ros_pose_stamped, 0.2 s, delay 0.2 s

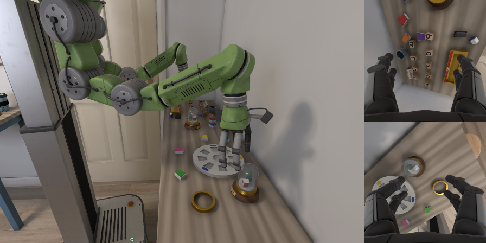R 496 -464 1010, 11 -14 -99, -74 -68 1, 83, tips 18 -49 146, 18 50 147, -18 50 146, -18 -49 147. L 568 196 1000, 31 0 -95, -93 22 -30, 126, tips 18 74 147, 18 -74 147, -18 -74 147, -18 74 147. Base. Camera 222 -845 1321, 25 87 -43, 96 -27 2
right_pose: {position: {x: 0.4956, y: -0.4645, z: 1.0101}, orientation: {x: 0.913, y: -0.399, z: 0.076, w: 0.041}}
right_gripper: {position: 0.0834}
right_thumb: {thumb_x: 0.0181, thumb_y: -0.0494, thumb_z: 0.1464}
right_index: {index_x: 0.0184, index_y: 0.0500, index_z: 0.1468}
right_middle: {middle_x: -0.0184, middle_y: 0.0497, middle_z: 0.1464}
right_ring: {ring_x: -0.0184, ring_y: -0.0495, ring_z: 0.1465}
left_pose: {position: {x: 0.5679, y: 0.1964, z: 1.0004}, orientation: {x: -0.618, y: 0.771, z: -0.097, w: 0.122}}
left_gripper: {position: 0.1261}
left_thumb: {thumb_x: 0.0184, thumb_y: 0.0740, thumb_z: 0.1466}
left_index: {index_x: 0.0184, index_y: -0.0741, index_z: 0.1465}
left_middle: {middle_x: -0.0184, middle_y: -0.0741, middle_z: 0.1465}
left_ring: {ring_x: -0.0184, ring_y: 0.0741, ring_z: 0.1465}
base: {forward: 0.0000, left: 0.0000, turn_left: 0.000}

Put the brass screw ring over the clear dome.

right_pose: {position: {x: 0.4178, y: -0.4671, z: 0.9470}, orientation: {x: 0.942, y: -0.333, z: 0.026, w: 0.017}}
right_gripper: {position: 0.0838}
right_thumb: {thumb_x: 0.0181, thumb_y: -0.0497, thumb_z: 0.1464}
right_index: {index_x: 0.0184, index_y: 0.0504, index_z: 0.1468}
right_middle: {middle_x: -0.0184, middle_y: 0.0501, middle_z: 0.1464}
right_ring: {ring_x: -0.0184, ring_y: -0.0498, ring_z: 0.1465}
left_pose: {position: {x: 0.5677, y: 0.1963, z: 1.0007}, orientation: {x: -0.618, y: 0.771, z: -0.097, w: 0.122}}
base: {forward: 0.0001, left: 0.0001, turn_left: 0.000}
